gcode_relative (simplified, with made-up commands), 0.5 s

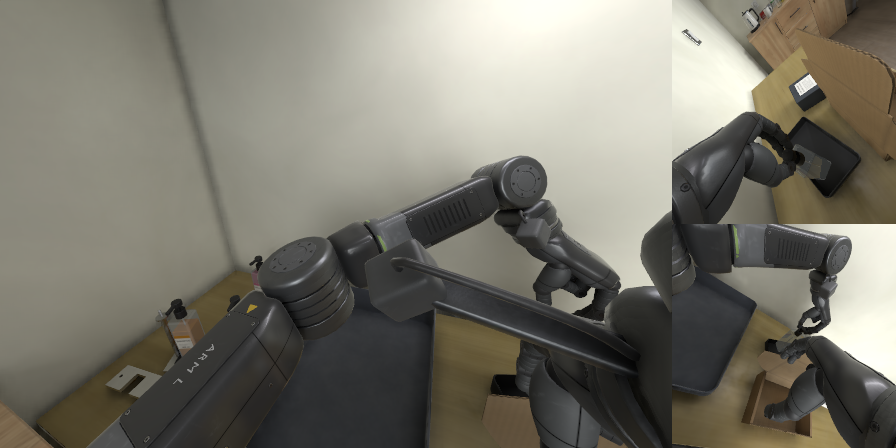R 335 -39 1058, 0 1 -100, 99 -13 0, 75, tips 15 2 125, 24 91 125, 6 91 126, -10 40 66, -21 39 60. L 569 -124 989, 0 0 -100, -2 100 0, 13, tips 15 -29 124, 23 -60 125, 6 -56 125, -10 -43 56, -22 -42 51. Base. Head 25 14. Camera 170 39 1293, 82 42 -40, 42 -90 -8

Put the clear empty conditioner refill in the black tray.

T1 G91 G1 X0.0 Y0.0 Z0.0 A0.0 B0.0 C0.0 S75.0
T2 G91 G1 X2.5 Y5.2 Z-30.2 A0.0 B0.0 C0.0 S0.6
